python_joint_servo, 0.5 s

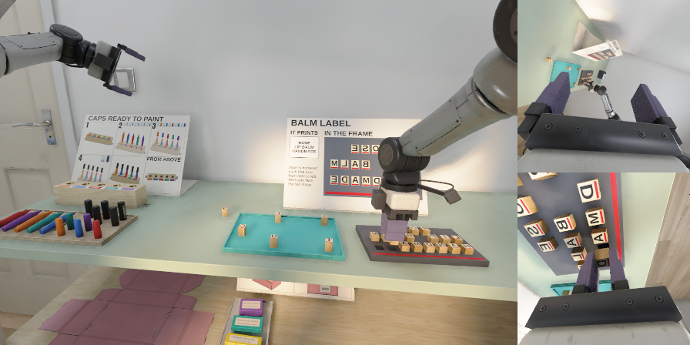R joints -16 46 -34 94 31 -55 104, 213 -374 854, 0 0 -100, -95 -30 0, 19. L joints -42 11 40 136 92 -74 22, 224 327 1194, 62 -66 -42, 27 -32 91, 94. Torso joints 724. Base. Camera -434 -331 1151, 89 38 -27, 39 -92 0
right.servo_j([-0.281, 0.810, -0.591, 1.639, 0.543, -0.959, 1.819])
right.gripper.move(0.019)
left.servo_j([-0.729, 0.191, 0.700, 2.375, 1.610, -1.296, 0.391])
left.gripper.move(0.094)
torso.move(0.724)
base.move(0.000, 0.000, 0.000)

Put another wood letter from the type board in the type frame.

right.servo_j([-0.257, 0.766, -0.606, 1.554, 0.535, -0.921, 1.786])
right.gripper.move(0.010)
